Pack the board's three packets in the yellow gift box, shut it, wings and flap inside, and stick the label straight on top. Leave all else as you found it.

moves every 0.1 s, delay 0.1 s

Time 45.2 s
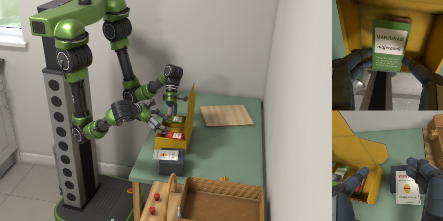C529 R502720620584554508503510401070t500456645i512543647m488543647e404744642 L510745672501600501481501402053t500535645i512466647m488465646e458740732

hold
hold
hold
hold
hold
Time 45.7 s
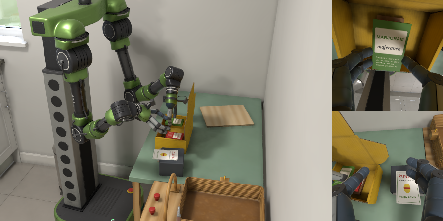C529 R502720620584554508503510401070t500456645i512543647m488543647e404744642 L509745670500600500481500402053t500535645i512466647m488465646e459740731

hold
L500500501
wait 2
L500509501
L500519501
L500530501
L500536501
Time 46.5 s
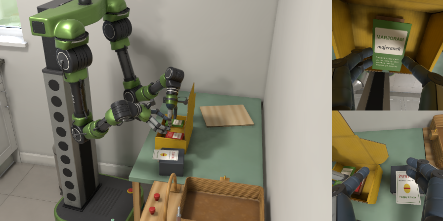C529 R502720620584554508503510401070t500456645i512543647m488543647e404744642 L510748670500600500481500402053t500535645i512466647m488465646e457741732

L499536501
L499532501500500500500
L499525501
L500520501t500490499i500508499m500507499
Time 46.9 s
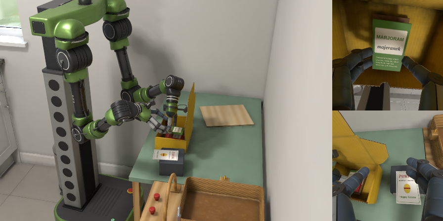C529 R502720620584554508503510401070t500456645i512543647m488543647e404744642 L510759670500600501481501402053t500535645i512466647m488465646e453742736

L499513501t500497500i500503500m500503500
Lt500501500i500499500m500499500
Lt500502500i500498500m500498500
Lt500503500i500497500m500497500
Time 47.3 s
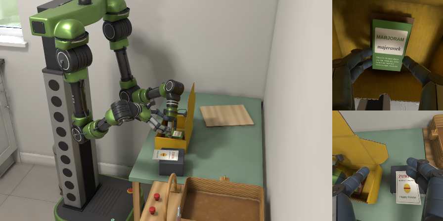C529 R502720620584554508503510401070t500456645i512543647m488543647e404744642 L510763670500600501481501402056t500537645i512464647m488464647e452742737

Lt500504500i500496500m500496500
Lt500507500i500493500m500493500
hold
hold
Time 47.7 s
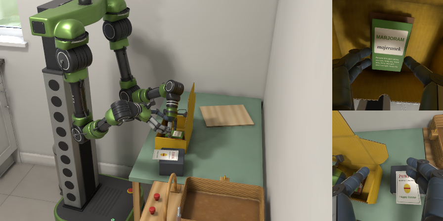C529 R502720620584554508503510401070t500456645i512543647m488543647e404744642 L510764670500600501481501402066t500542645i512460647m488459647e452742737

hold
L500498500
L500490500
L500480500
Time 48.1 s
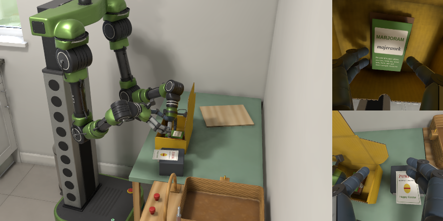C529 R502720620584554508503510401070t500456645i512543647m488543647e404744642 L510763670500600501481500402071t500545645i512457647m488457647e452742736

L499467501
L499458501
L499453504
L499454507
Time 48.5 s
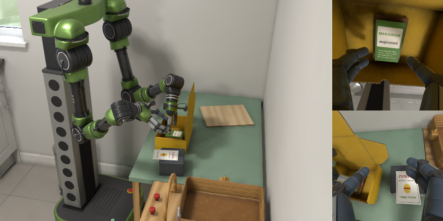C529 R502720620584554508503510401070t500456645i512543647m488543647e404744642 L510749670500600500481500402071t500545645i512457647m488457647e456741733

L497465513
L496477518
L497488515
L498495510
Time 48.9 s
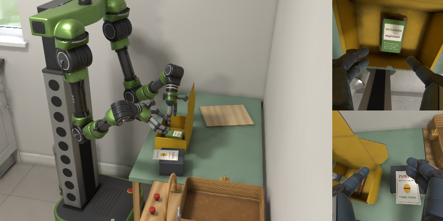C529 R502720620584554508503510401070t500456645i512543647m488543647e404744642 L509742674500600500481500402071t500545645i512457647m488457647e459740732

hold
hold
hold
L499499501
R499495501e501496499 L499495501e501496499
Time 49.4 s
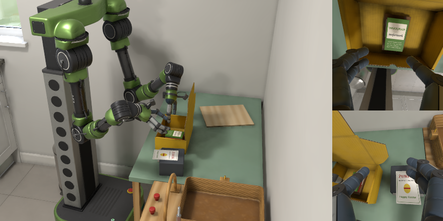C529 R502720620584554508503510401070t500456645i512543647m488543647e404744642 L509742675500600500481500402071t500545645i512457647m488457647e459740732

R499488501e501490499 L499488501e501489499
R499479501e501481499 L499479500e501481499
R499471501e502475498 L499471500e502474498
R499466501e504472497 L499466500e503471497
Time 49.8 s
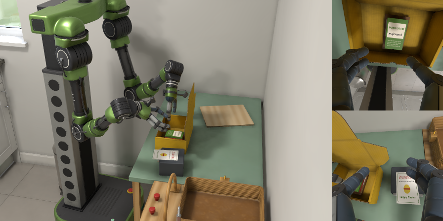C529 R502713620584554508503510401070t500456645i512543647m488543647e404740642 L509735675500600501481501402071t500545645i512457647m488457647e459735732

R499467501e503472498 L499467501e503471498
R499470501e501472499 L500470501e502472499
R499471501e501472499 L500472501e501472500
R499471500e501472499 L500472501e501472500
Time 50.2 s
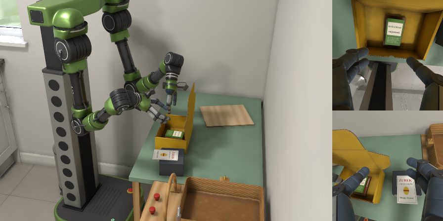C529 R502703620584554508503510401070t500456645i512543647m488543647e405731642 L509725675500600501481500402071t500545645i512457647m488457647e460726732

R499472500e500472500 L499472501e500472500
R499472500e500472500 L499472501e500472500
R499474501e499472501 L499473501e499472500
R499478501e496472503 L499478501e497473502
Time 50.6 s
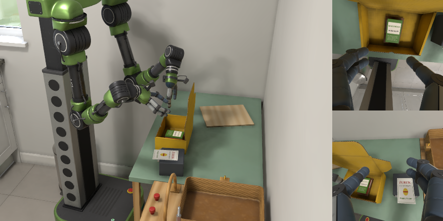C529 R502696620584554508503510401070t500456645i512543647m488543647e405722641 L509717675500600500481500402071t500545645i512457647m488457647e460717732

R499486501e496480503 L499486501e497481502
hold
hold
R500498501
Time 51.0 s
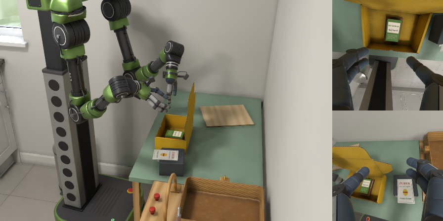C529 R502693620584554508503510401070t500456645i512543647m488543647e404717642 L509714675500600501481500402071t500545645i512457647m488457647e459713732

hold
hold
hold
B498498501
B490492506
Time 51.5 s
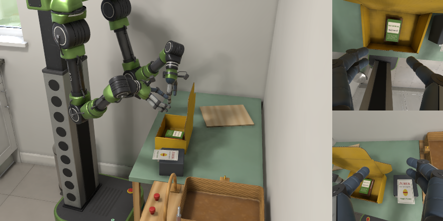C529 R502692620584554508503510401070t500456645i512543647m488543647e404717642 L509714675500600500481500402071t500545645i512457647m488457647e458713732

B478483513
B466474520
B459467524
B456464525
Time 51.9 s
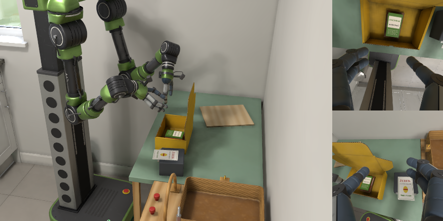C529 R494692621583555511507510401070t500456645i512543647m488543647e391717637 L498714676499600500485500401071t500545645i512457647m488457647e441713730

L498499498 B458466524
B465473521
B477481515
B490491507
